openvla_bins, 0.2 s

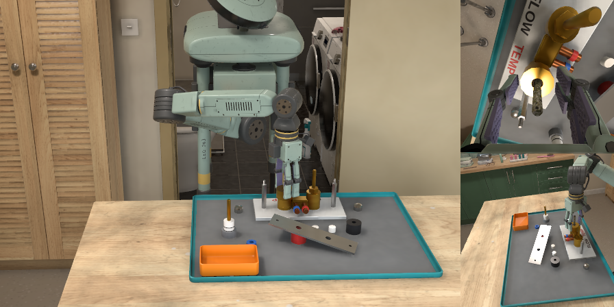R 152 93 1865, 1 92 38, 43 34 -83, 56. Base. Camera 879, 0 -92 -38

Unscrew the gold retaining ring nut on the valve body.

128 128 128 128 207 161 120 128 128 128
